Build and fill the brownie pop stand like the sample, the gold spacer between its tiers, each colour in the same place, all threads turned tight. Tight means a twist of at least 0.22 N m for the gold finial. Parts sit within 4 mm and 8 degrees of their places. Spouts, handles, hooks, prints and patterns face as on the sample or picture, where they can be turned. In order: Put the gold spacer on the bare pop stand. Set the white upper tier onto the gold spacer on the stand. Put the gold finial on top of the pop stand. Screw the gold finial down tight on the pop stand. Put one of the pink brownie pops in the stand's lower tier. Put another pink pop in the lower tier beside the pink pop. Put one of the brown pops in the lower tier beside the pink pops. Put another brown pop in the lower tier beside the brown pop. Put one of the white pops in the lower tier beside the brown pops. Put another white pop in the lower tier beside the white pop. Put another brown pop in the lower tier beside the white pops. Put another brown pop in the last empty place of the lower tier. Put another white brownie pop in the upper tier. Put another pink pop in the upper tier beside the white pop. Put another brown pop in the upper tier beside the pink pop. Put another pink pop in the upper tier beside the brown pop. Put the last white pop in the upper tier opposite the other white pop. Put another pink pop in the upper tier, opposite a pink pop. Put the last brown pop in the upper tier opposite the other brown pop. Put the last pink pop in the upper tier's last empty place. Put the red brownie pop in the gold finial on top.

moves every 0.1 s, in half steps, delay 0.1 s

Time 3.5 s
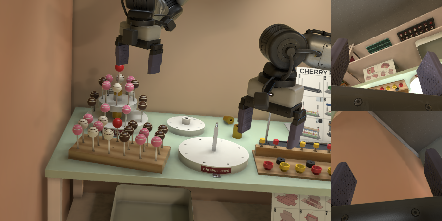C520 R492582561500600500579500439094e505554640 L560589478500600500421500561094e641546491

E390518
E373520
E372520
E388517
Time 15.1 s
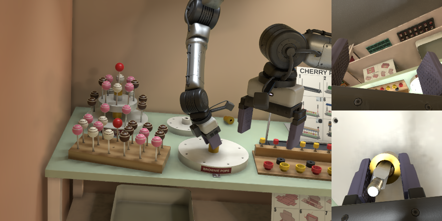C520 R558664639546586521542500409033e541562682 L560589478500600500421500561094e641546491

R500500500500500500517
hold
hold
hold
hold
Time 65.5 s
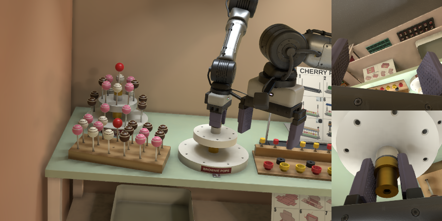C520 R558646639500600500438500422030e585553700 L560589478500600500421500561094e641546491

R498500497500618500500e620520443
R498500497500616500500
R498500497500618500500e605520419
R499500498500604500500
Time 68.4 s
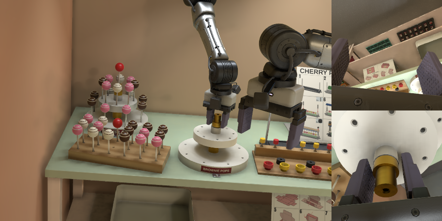C520 R558646639500600500596500473039e535547696 L560589478500600500421500561094e641546491

R500500500500386500500
R500500500500386500500
R500500500502384499500
R500500500502384499500
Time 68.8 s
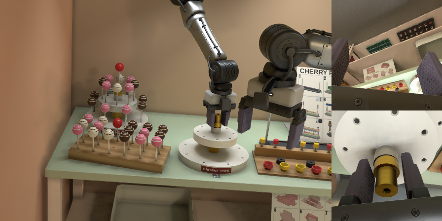C520 R558646639500600500590500544039e527546691 L560589478500600500421500561094e641546491

R499500498500384500500
R502500499499386498500
R500500500499386498500
R498500501500386500500
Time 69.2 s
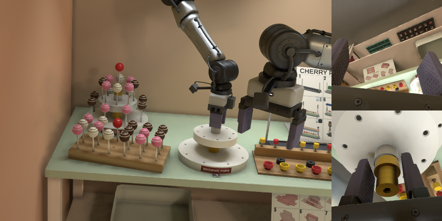C520 R558646638500600500518500598039e517545683 L560589478500600500421500561094e641546491

R500500500500384500500
R502500499500384500500
R500500500500386500500
R500500500500400500500
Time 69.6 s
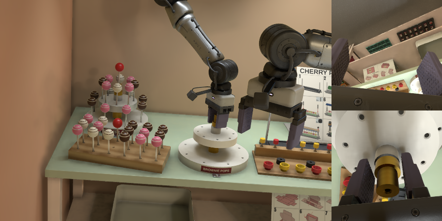C520 R558646639500600500439500579039e511545676 L560589478500600500421500561094e641546491

R500500500500440500500
hold
hold
R500500500500500500485
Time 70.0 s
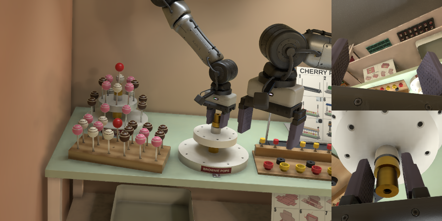C520 R558646639500600500420500560039e509545674 L560589478500600500421500561094e641546491

hold
hold
hold
hold
hold
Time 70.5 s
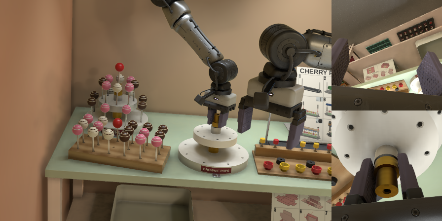C520 R558646639500600500420500560030e509545674 L560589478500600500421500561094e641546491

R502500499500514500500
R502500499500556500492
R502500499500596500500
R502500499500614500500
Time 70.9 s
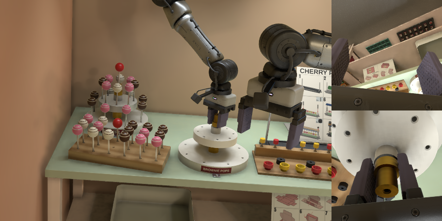C520 R558646639500600500447500585030e512545677 L560589478500600500421500561094e641546491

R502500499500616500500e522502527
R502500499500616500500
R501500497500616500500
R501500497500614500500
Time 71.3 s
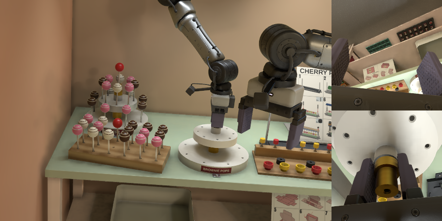C520 R558646639500600500527500596030e517545683 L560589478500600500421500561094e641546491

R501500497500616500500
R501500497500616500500
R501500497500616500500
R501500497500616500500
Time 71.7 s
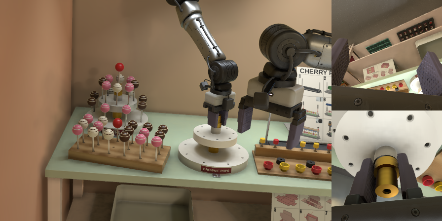C520 R558647639500600500589500545030e525546690 L560589478500600500421500561094e641546491

R501500497500616500500
R501500497500614500500
R501500497500614500500
R501500497500616500500
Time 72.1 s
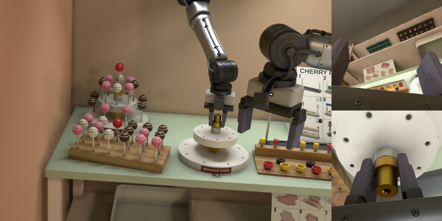C520 R558647639500600500593500464030e536547697 L560589478500600500421500561094e641546491

R501500497500616500500
R501500497500616500500
R500500496500616500500e590512519
R500500496500616500500
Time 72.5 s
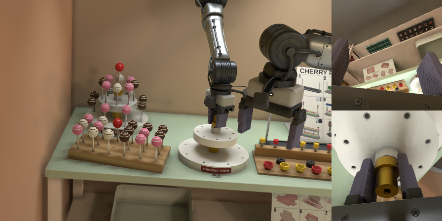C520 R558647639500600500536500407030e554549702 L560589478500600500421500561094e641546491

R500500496500616500500
R500500496500614500500
R500500496500616500500e621518485
R500500496500616500500
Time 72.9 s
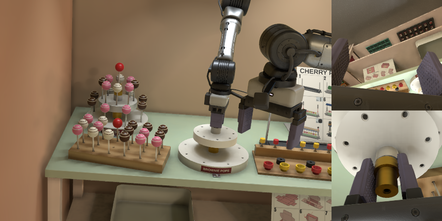C520 R558647639500600500455500411030e577552702 L560589478500600500421500561094e641546491

R500500496500616500500e623520459
R500500496500614500500
R500500496500614500500e613520432
R500500496500616500500
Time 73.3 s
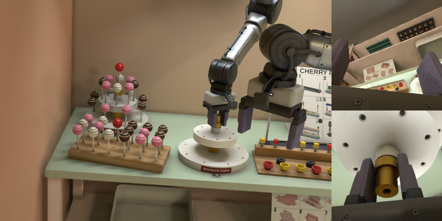C520 R558647639500600500407500464030e596555695 L560589478500600500421500561094e641546491

R500500496500602500500e587518421
R500500496500560500500
R501500497500520500500
hold
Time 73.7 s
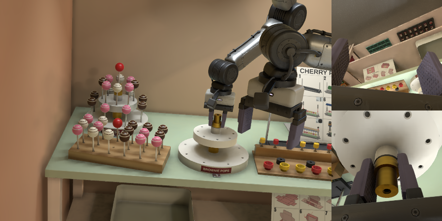C520 R558647639500600500402500521030e614558682 L560589478500600500421500561094e641546491

hold
R501500497500500500510
R501500497500500500509
hold
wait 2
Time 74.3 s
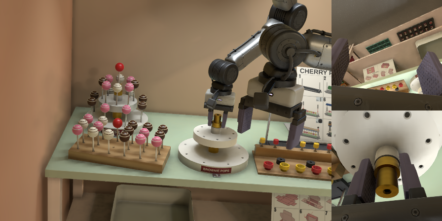C520 R558647639500600500402500521039e614558681 L560589478500600500421500561094e641546491

hold
R499500498500486500500
R499500498500448500500
R498500501500410500500e421486569
